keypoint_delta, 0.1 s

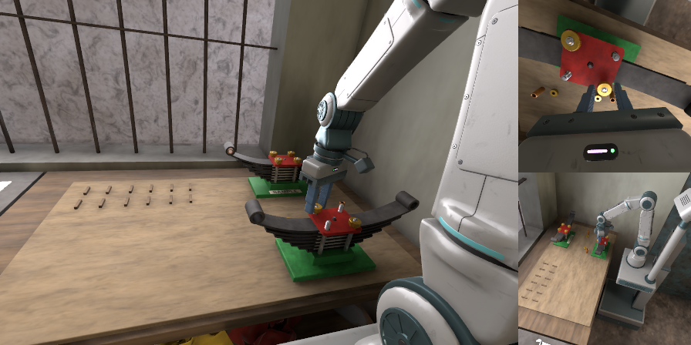R 171 313 495, 0 100 0, -78 0 -62, 36. Base. Camera 462, 5 44 90, 99 -11 0

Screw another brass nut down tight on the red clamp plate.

R501499499479500522521500479 B500500500
